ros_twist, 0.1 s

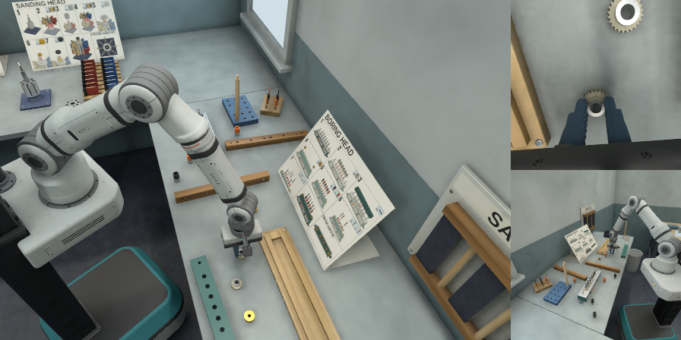R 325 -455 25, 0 0 -100, -86 51 0, 19. Base. Camera -95 -858 1019, 51 45 -73, 69 -72 4

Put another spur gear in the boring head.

twist: {linear: {x: 0.036, y: 0.074, z: 0.134}, angular: {x: 0.00, y: 0.00, z: 0.00}}
gripper: {position: 0.000}
cmd_vel: {linear: {x: 0.000, y: 0.000}, angular: {z: 0.00}}
